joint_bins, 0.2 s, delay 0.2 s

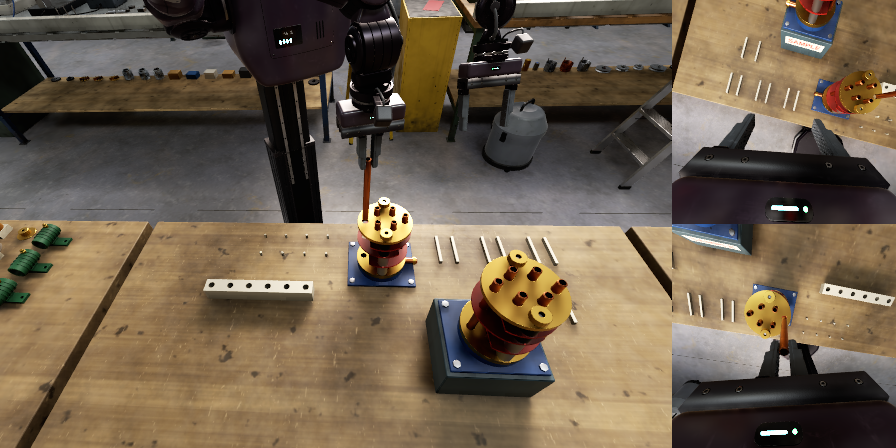R joints 122 12 -115 97 -68 29 9, 467 -15 348, 0 0 -100, -26 -97 0, 13. L joints 123 73 -116 123 -70 -1 -60, 478 270 349, 37 -13 -92, -34 -94 0, 82. Torso joints 917. Base. Camera 898 -288 736, -61 28 -75, 46 89 -4

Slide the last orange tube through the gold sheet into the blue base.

126 128 127 129 129 125 129 0 128 128 128 128 128 128 128 191 128 128 128 128
